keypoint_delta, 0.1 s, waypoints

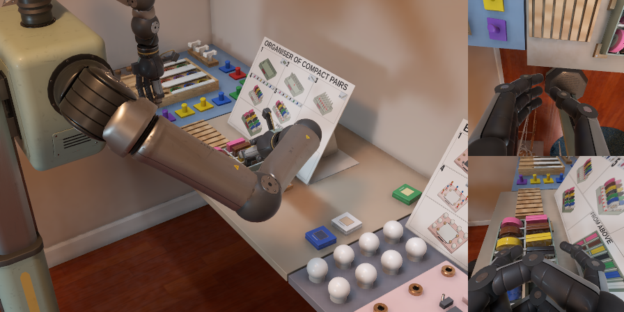R 40 929 1464, -35 55 76, 88 -8 46, 60, tips 0 -47 142, 23 -44 48, 0 31 147, -23 -45 45. L -261 853 1613, 0 100 0, 54 0 -84, 10, tips 0 15 145, 23 -13 147, 0 -13 147, -23 -13 146. Base. Camera 1020, -2 55 84, 100 3 0

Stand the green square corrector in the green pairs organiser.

R507484499499511490503504500t500500500i500500499m500501500r500501499 L500500499498500505503500497t500499500i500501499m500501499r500500500 B500500500
